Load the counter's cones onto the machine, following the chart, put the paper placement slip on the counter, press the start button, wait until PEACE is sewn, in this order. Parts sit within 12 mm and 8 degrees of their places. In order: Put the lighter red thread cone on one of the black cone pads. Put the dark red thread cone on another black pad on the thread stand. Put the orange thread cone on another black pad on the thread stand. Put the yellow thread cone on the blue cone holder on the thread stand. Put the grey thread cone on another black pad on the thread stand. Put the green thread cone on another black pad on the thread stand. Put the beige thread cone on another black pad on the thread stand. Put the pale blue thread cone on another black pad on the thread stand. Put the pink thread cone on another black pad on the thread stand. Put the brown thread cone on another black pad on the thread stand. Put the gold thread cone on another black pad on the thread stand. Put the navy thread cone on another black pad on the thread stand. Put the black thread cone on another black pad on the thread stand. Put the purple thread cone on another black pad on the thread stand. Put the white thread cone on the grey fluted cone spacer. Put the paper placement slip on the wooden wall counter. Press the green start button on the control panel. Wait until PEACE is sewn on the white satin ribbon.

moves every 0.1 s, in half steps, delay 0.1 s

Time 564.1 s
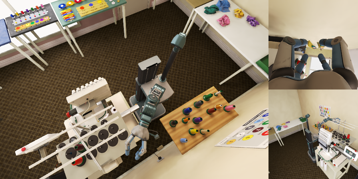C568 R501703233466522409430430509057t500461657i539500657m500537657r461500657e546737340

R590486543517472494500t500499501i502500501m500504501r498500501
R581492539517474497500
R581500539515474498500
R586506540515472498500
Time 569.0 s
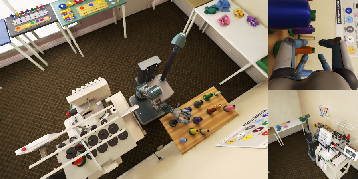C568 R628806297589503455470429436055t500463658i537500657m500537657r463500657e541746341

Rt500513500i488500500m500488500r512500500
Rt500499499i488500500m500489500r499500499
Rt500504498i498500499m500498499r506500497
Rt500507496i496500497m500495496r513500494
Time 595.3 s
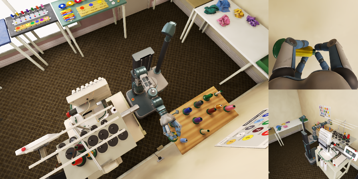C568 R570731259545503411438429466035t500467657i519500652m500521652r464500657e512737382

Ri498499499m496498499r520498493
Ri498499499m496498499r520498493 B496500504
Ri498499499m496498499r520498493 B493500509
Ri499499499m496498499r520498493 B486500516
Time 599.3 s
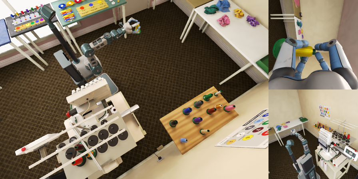C568 R504732516579503561545429445036t500467657i519500652m500522652r464500657e393737437

R502500499i499498499m494498499r520498493 B479499519
Ri499498499m494499499r520498493 B484499514
Ri499498500m494499500r520498493 B489500509
R502500499500502500500i499498500m494499500r520498493 B494500505
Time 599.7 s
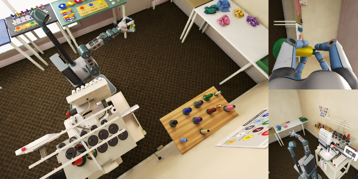C568 R492732521574503567549429449036t500467657i519500652m500521652r464500657e387737433

Ri499498500m494499500r520498493
Ri499498499m494499499r520498492
Ri499498499m494499499r520498493
Ri499498499m494499499r520498493
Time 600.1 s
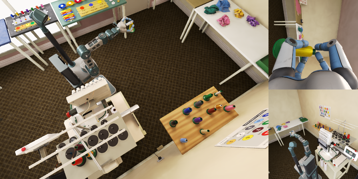C568 R491732520575503566549429449036t500467657i519500652m500521652r464500657e386737432

Ri499498500m494499500r520498493
Ri499498500m494499500r520497493
Ri499498500m494499500r520497493
Ri499498500m494499500r520497493
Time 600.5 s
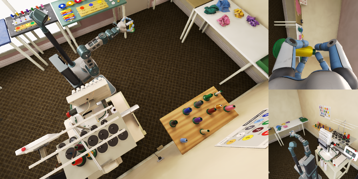C568 R491732521574503567549429449036t500467657i519500652m500522652r464500657e386737432

Ri499498500m494499500r520497493
Ri499498499m494499499r520497492
Ri499498499m494499499r520497493
Ri499498499m494499499r520497493 B497500499
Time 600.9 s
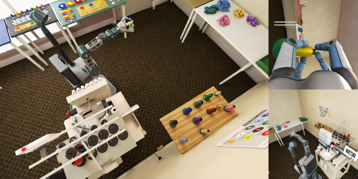C568 R491732521574503567549429449036t500467657i519500652m500522653r464500657e387737432

Ri499498500m494499500r520497493 B490500497
Ri499498500m494499500r520497493 B482500493
Ri499498500m493499500r520497493 B474500488
Ri499498499m493499499r520497492 B466501482
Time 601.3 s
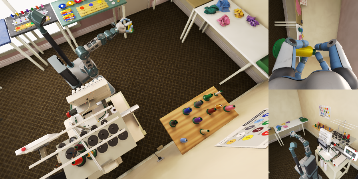C568 R487732517574503567549429449036t500467657i519500652m500522652r464500657e384737429

Ri499498499m493499499r520497492 B459501479
Ri499498499m493499499r520497492 B452502479
Ri499498500m494499500r520497493 B447502479
Ri499498500m494499500r520497493 B442502478
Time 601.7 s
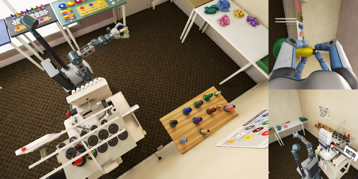C568 R476732496578503563546429446036t500467657i519500652m500522652r464500657e370737416

R499500498i499498500m494499500r520497493 B438502478
Ri499498499m494499500r520497493 B434502477
Ri499498499m494499500r520497493 B432503477
Ri499498499m494499499r520497492 B430503477
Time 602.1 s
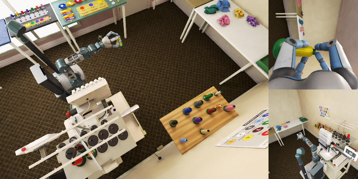C568 R459732468582503558543429443036t500467657i519500652m500522652r464500657e348737396

Ri499498500m493499500r520497493 B430503478
R498498501i499498500m494499500r520497493 B431502480
Ri499497500m494499500r520497493 B433502481
Ri499497499m494499499r520497492 B436502481
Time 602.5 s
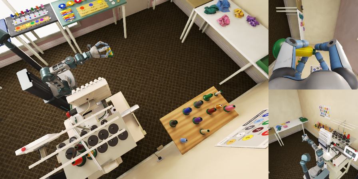C568 R437732439586503552538429441036t500467657i519500652m500522653r464500657e321737375

Ri499497499m494499499r520497492 B439502481
R501500502i499497499m494499499r520497492 B443502483
Ri499497500m494499500r520497493 B449501485
Ri499497500m494499500r520497493 B455501488
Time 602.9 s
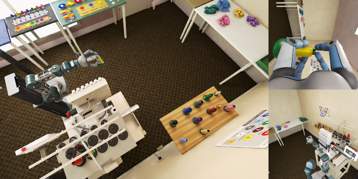C568 R416731416589503546534429438036t500467657i519500652m500521652r464500657e296737358

Ri499497500m494499500r520497493 B461501489
Ri499497500m494499500r520497493 B469501490
Ri499497499m494499499r520497492 B477501494
Ri499497499m494499499r520497492 B484501497
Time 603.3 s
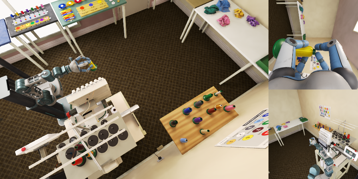C568 R403731403590503543532429437036t500467657i519500652m500522653r464500657e280737348

Ri499497499m494499499r520497492 B492501498
Ri499497500m494499500r520497493
Ri499497500m494499500r520497493
Ri499497500m494499500r520497493
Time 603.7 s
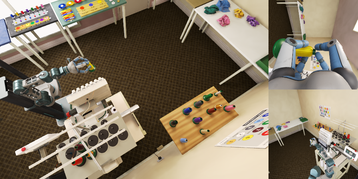C568 R401732401590503543532429437036t500467657i519500652m500522652r464500657e276737346

Ri499497499m494499500r520497493
Ri499497499m494499500r520497493
Ri499497499m494499499r520497492
Ri499497500m494499500r520497493
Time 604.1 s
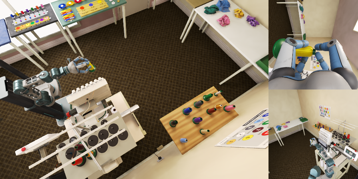C568 R401732401590503543532429437036t500467657i519500652m500522653r464500657e276737346

Ri499497500m494499500r520497493
Ri499497500m494499500r520497493
Ri499497499m494499499r520497492
R498498497i499497499m494499499r520497492 B500500500
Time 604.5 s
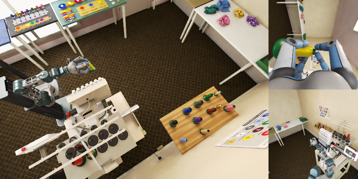C568 R401732401590503543532429437036t500467657i519500652m500522653r464500657e276737346

R492496484499500503500i499497499m494499499r520497492
R484492467498498504500i499497500m494499500r520497493
R473484446497498507500i499497500m494499500r520497493
R460480426495498508500i499497500m494499500r520497493
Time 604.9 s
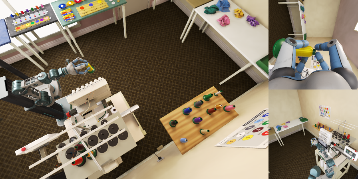C568 R399731396590505543534429438036t500467657i519500652m500522652r464500657e273737345

R448478407495500510500i499497499m494499499r520497492
R438476395495504510500i499497499m494499499r520497492
R433476391495510510500i499497499m494499499r520497492
R430478390494514509500i499497500m494500500r520497493
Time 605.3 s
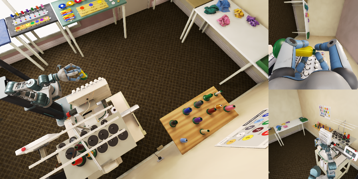C568 R389727379590512542538430440036t500467657i519500652m500521652r464500657e263737342

R433478391495518508500i499497500m494500500r520497493
R436476389497522507500i499497500m494500500r520497493
R440476387497526507500i499497500m494499500r520497493
R447476387496528505500i499497500m494499500r520497493
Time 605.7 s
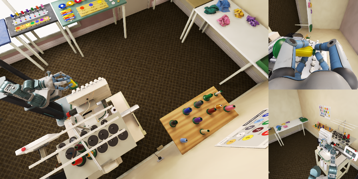C568 R373722353594519528533430437036t500467657i519500652m500522652r464500657e251737344

R459478391498528504500i499497500m494499500r520497493e477498501
R470480393498528501500i499497499m494499500r520497493
R480480394499526498500i499497499m494499500r520497493
R492480394500526496500i499497499m494499500r520497493
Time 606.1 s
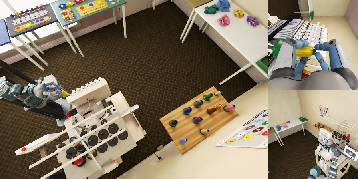C568 R365717329597521508521429433036t500467657i519500652m500522653r464500657e245737344

R506482390500526493500i499497499m494499499r520497492
R515482389499524491500i499497499m494499499r520497492
R522482386497522492500i499497500m494499500r520497493
R530484384498520489500i499497500m494500500r520497493
